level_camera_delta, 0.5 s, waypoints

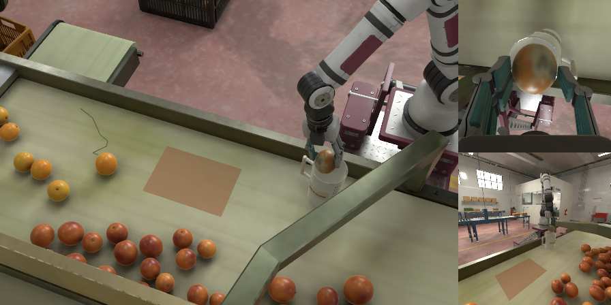R 244 1117 751, 22 97 -10, -91 24 35, 59. Camera 1341, -1 83 56, 100 1 0

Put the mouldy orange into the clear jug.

R512500507500500499497
